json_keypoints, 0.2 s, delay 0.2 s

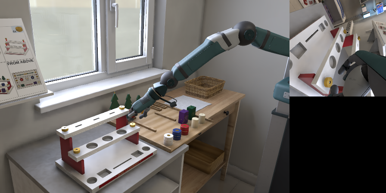R 606 -523 941, -9 -45 -89, 98 -21 1, 19, tips 17 23 106, 17 70 108, 6 44 74. Base. Camera 1351 194 1439, -70 -63 -35, -68 74 3
{"arm": {"points": [616.8, -469.7, 1048.2, 587.0, -519.4, 941.4, 625.0, -527.4, 941.6], "thumb": [16.9, 23.4, 106.3], "index": [16.8, 70.4, 107.5], "middle": [6.5, 44.0, 73.8]}, "base": [0.0, 0.0, 0.000]}

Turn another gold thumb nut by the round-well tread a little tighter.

{"arm": {"points": [619.4, -486.4, 1028.4, 588.7, -535.5, 921.5, 627.0, -544.2, 921.7], "thumb": [16.3, 23.2, 106.0], "index": [16.2, 70.8, 107.5], "middle": [5.7, 44.1, 73.4]}, "base": [0.1, 0.0, 0.000]}
